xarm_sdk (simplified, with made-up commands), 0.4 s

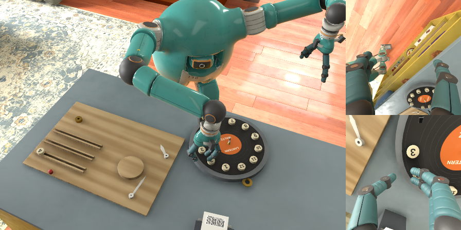R 600 -149 66, 1 -9 -100, -7 99 -9, 30, tips 0 -24 145, 12 23 147, -12 23 147. L 371 382 186, 0 0 -100, 100 -2 0, 126, tips 0 75 145, 12 -74 147, -12 -74 146. Base. Camera 1164 -395 986, -64 16 -75, 24 97 0
right.set_servo_cartesian([600.3, -148.9, 65.8, -175.0, 0.0, -176.1])
right.set_gripper_position(204)
right.move_thumb(0.0, -24.2, 145.4)
right.move_index(11.5, 23.2, 146.7)
right.move_middle(-11.5, 23.3, 147.0)
left.set_servo_cartesian([370.7, 381.6, 185.5, 180.0, -0.3, 89.1])
left.set_gripper_position(850)
left.move_thumb(0.0, 75.2, 145.3)
left.move_index(11.5, -74.1, 146.6)
left.move_middle(-11.5, -73.7, 146.4)
base.move(0.0, 0.0, 0.0)

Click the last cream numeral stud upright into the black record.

right.set_servo_cartesian([600.1, -148.0, 65.3, -175.0, 0.0, -176.1])
right.move_thumb(0.0, -23.9, 145.7)
right.move_index(11.5, 22.8, 146.7)
right.move_middle(-11.5, 23.5, 146.8)
left.set_servo_cartesian([370.3, 381.7, 185.6, 180.0, -0.3, 89.1])
left.move_index(11.5, -73.3, 146.2)
left.move_middle(-11.5, -73.7, 146.3)
base.move(-29.5, -37.8, -0.2)
